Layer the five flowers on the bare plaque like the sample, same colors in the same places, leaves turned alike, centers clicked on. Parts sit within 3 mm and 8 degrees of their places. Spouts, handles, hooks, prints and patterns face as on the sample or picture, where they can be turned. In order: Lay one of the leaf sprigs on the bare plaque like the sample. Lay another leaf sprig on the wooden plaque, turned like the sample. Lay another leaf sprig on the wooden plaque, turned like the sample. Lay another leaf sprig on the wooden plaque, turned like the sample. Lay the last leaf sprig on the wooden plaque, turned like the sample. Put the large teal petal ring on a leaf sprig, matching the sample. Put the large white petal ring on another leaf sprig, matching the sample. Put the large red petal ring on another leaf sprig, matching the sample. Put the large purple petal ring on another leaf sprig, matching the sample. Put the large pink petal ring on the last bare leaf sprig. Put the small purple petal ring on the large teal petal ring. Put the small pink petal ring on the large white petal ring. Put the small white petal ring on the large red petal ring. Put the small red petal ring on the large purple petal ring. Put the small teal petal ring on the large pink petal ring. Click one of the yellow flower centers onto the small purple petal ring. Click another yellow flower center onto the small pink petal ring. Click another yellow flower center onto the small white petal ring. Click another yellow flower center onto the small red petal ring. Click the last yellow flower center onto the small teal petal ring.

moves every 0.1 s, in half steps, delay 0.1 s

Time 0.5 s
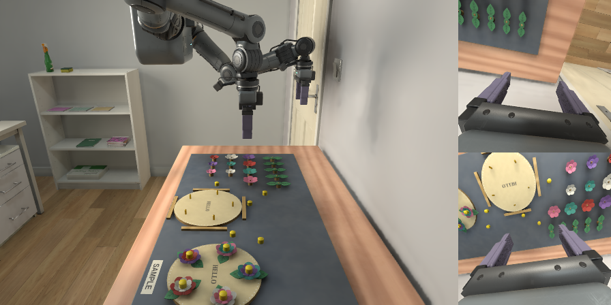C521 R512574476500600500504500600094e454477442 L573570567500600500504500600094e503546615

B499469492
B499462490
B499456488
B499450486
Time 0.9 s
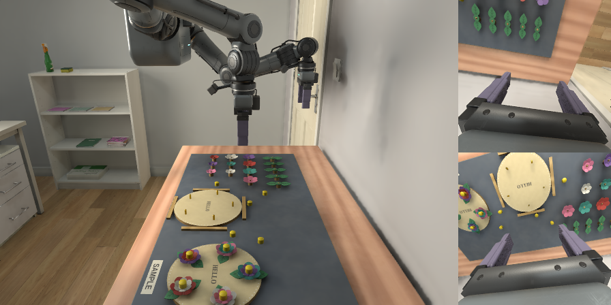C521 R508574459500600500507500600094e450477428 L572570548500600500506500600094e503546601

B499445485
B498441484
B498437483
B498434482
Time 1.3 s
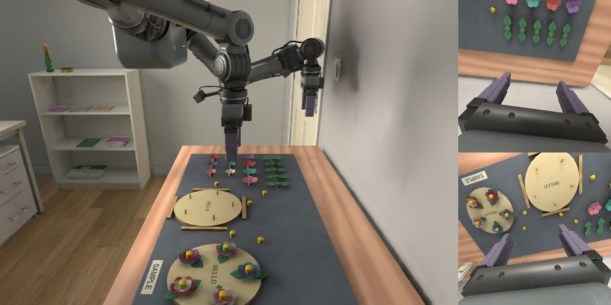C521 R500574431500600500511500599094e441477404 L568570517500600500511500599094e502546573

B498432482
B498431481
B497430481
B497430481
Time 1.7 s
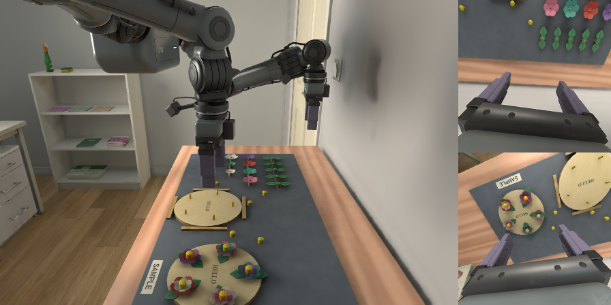C521 R489574397500600500517500599094e428477374 L562570479500600500517500599094e499545540

B498431481
B498434482
B498437483
B498441484
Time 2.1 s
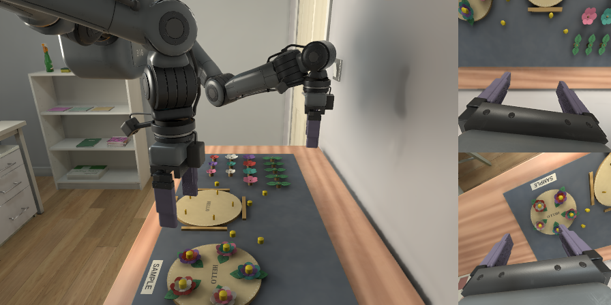C521 R475574364500600500523500597094e413477344 L553570442500600500522500597094e493545506

B499445485
B499450486
B499455488
B499461490
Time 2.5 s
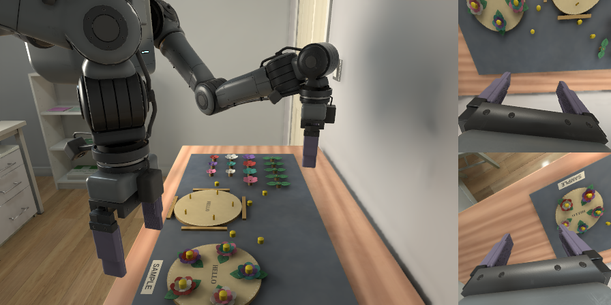C521 R465574341500600500526500596094e400477321 L545570416500600500526500596094e488545478

B499469491
B499476493
B500483495
B500491498
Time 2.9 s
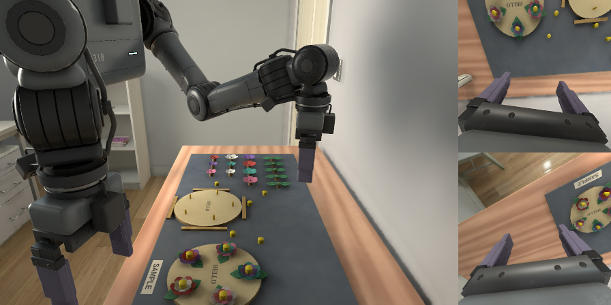C521 R457574326500600500529500596094e392477307 L540570398500600500529500596094e484545462

hold
hold
hold
hold
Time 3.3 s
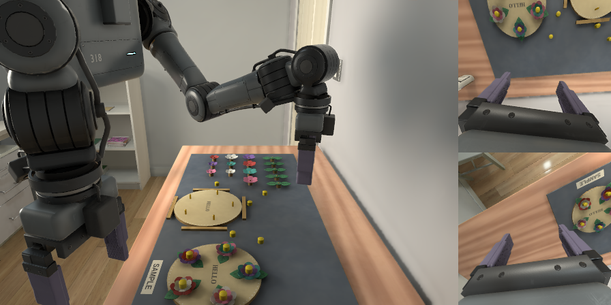C521 R456574324500600500529500596094e391477305 L539570396500600500529500596094e483545460

hold
hold
R500498500 L500498500
R500488500e500488500 L500488500e500488500
R500474500e500472500 L500474500e500472500
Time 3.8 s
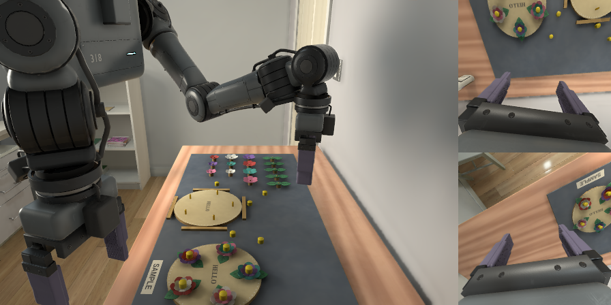C521 R456574324500600500529500596094e391477305 L539570396500600500529500596094e483545460

R501460499e500460500 L501460499e500460500
R500452500e497458500 L500452500e501456499
R500450500e497458500 L500448500e501456499
R500456500e497460500 L500454500e501458499
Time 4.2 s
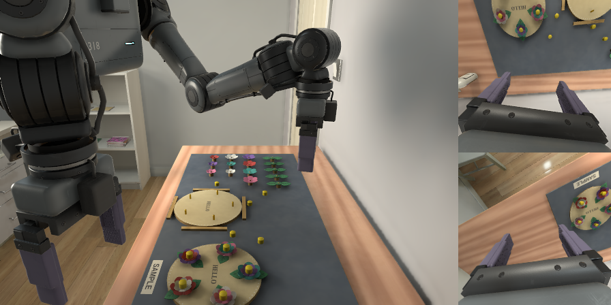C521 R456565324500600500529500596094e390469305 L539562396500600500529500596094e483538460

R500460500e500460500 L500460500e500460500
R499458501e500460500 L499460501e500460500
R500458500e500458500 L500460500e500460500
R500462500e500460500 L500462500e500460500
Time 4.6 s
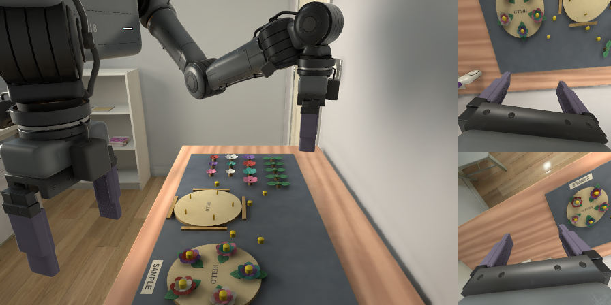C521 R456555324500600500529500596094e390460305 L539552396500600500529500596094e483529460

R499462499e500460500 L500462500e500460500
R500460500e500460500 L500460500e500460500
R500462500e500460500 L500462500e500462500
R500470500e503462500 L500468500e499464501
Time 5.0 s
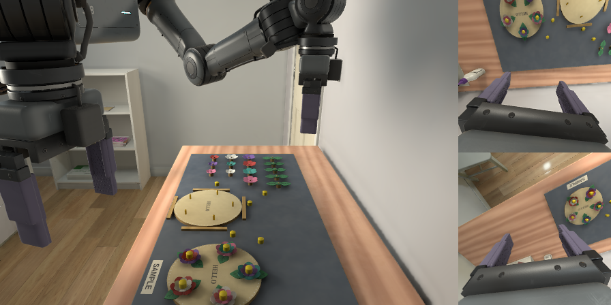C521 R456547324500600500529500596094e390451305 L539543396500600500529500596094e484520460

R500482500e504470499 L500482500e497472503
hold
hold
hold
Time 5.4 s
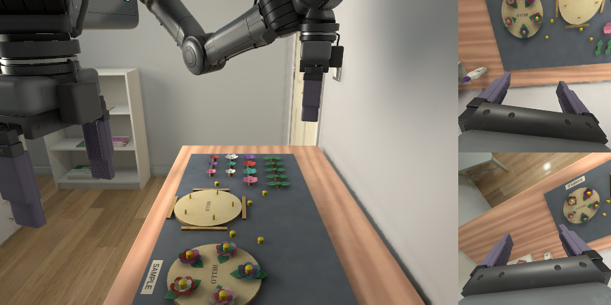C521 R456542324500600500529500596094e391445305 L539538396500600500529500596094e483514460

hold
hold
L501502501
L511518515499498501500
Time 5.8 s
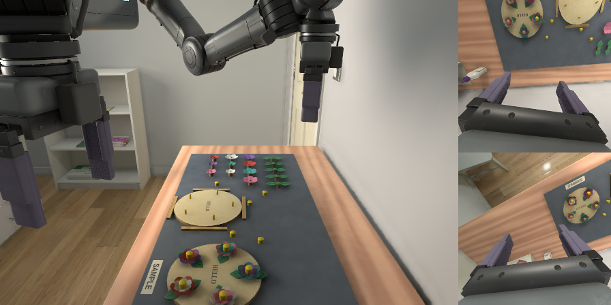C521 R456542324500600500529500596094e391445305 L539539396500600500529500596094e483514460

L523548541497496503500
L539582573498492504500
L547614606498490504500e479552557
L547638638496486504500e467564571
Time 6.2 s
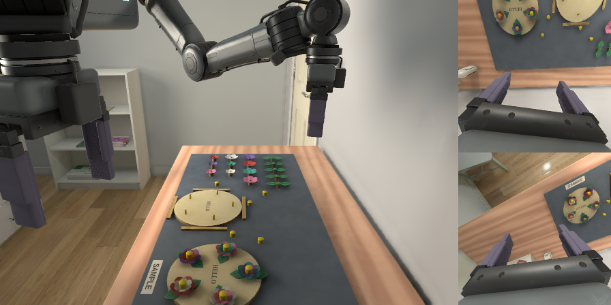C521 R456542324500600500529500596094e391445305 L545552408498600499525502597094e482519465

L537654669497484503500e459568586
L526658692500484500500
L510650707501484499500
L493632706503484497500
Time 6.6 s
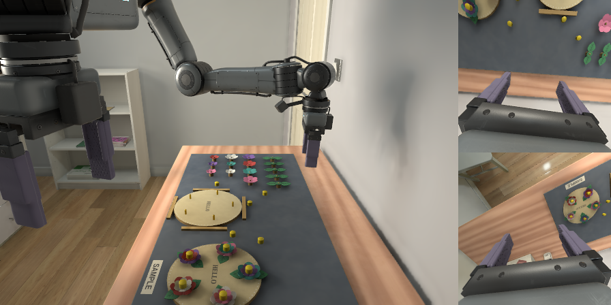C521 R456542324500600500529500596094e391445305 L552586446496600497514504599094e474533483

L482604692504486496500e446534587
L478578663506490495500e454522574
L481550622503494494500e466514555
L487526569503496497500
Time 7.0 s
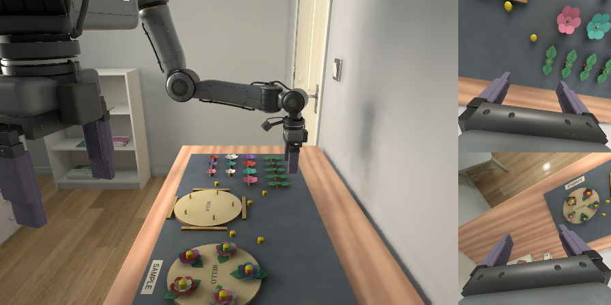C521 R456542324500600500529500596094e391445305 L548607486499600499504501600094e462541502

L494508527501498499500
hold
L500500500
hold
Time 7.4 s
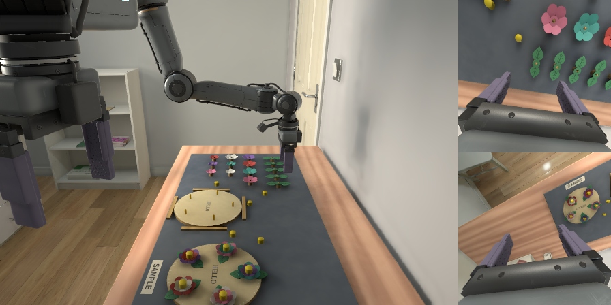C521 R456542324500600500529500596094e391445305 L546609492500600500503500600094e459542506

hold
hold
L500506497500500500460
L500514500500500500460
L500528500501500501460
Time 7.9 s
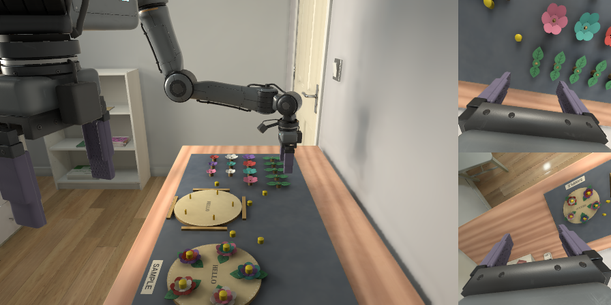C521 R456542324500600500529500596094e391445305 L547610492500600500503500600094e459542506

L500538500
L501538499500500500460
L500534500499500499469
L500524500
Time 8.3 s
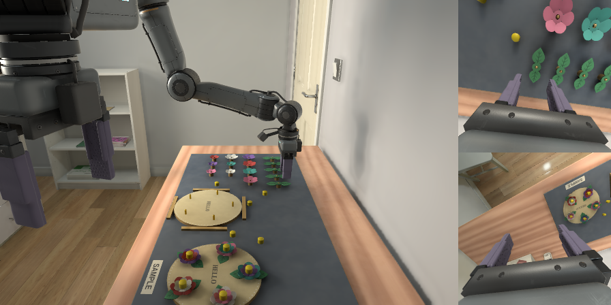C521 R456542324500600500529500596094e391445305 L547618492499600500503500600046e461541508

L499514499
L501506499
hold
hold
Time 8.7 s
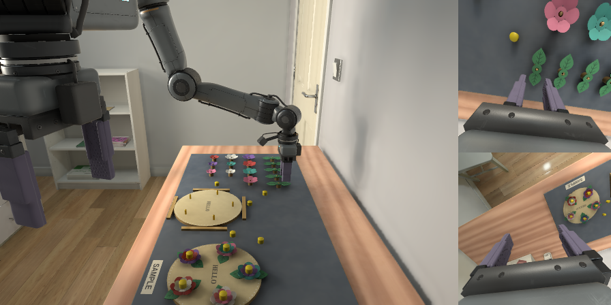C521 R456542324500600500529500596094e391445305 L547621492500600500503500600036e462541508

hold
L497506500
L497514500
L499522501
L501524501
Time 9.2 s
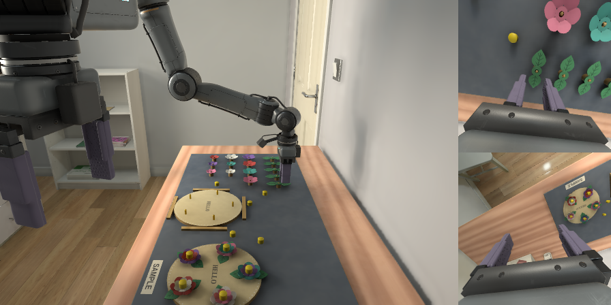C521 R456542324500600500529500596094e391445305 L546623492500600500503500600036e462541508

L500520500
L500514500
hold
hold
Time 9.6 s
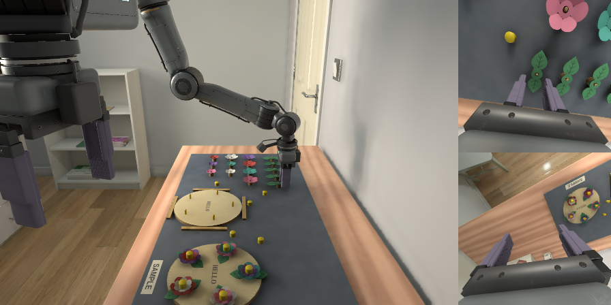C521 R456542324500600500529500596094e391445305 L546627492500600500503500600036e464540509

L501500499500500500490
hold
hold
hold
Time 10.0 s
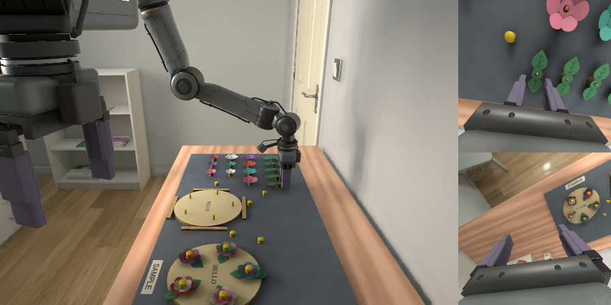C521 R456542324500600500529500596094e391445305 L547627492500600500503500600029e464540509

L500498500
L500494500
L500492500
L500486500
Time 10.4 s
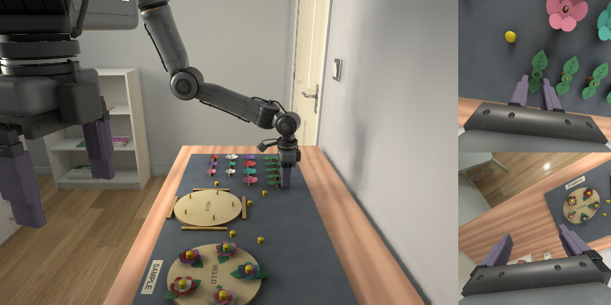C521 R456542324500600500529500596094e391445305 L547626492500600500503500600027e464540509

L497478500
L490476492
L478478482
L462484467
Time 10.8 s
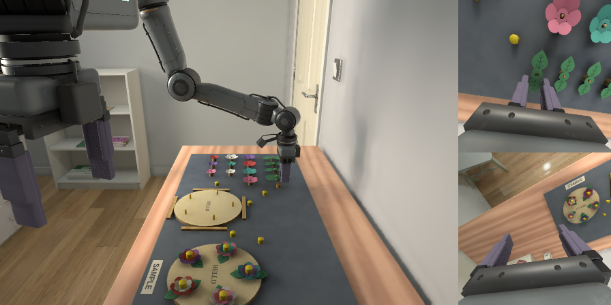C521 R456542324500600500529500596094e391445305 L545621491500600500503500600027e462541508

L444490453
L428496441
L421498434
L420502432
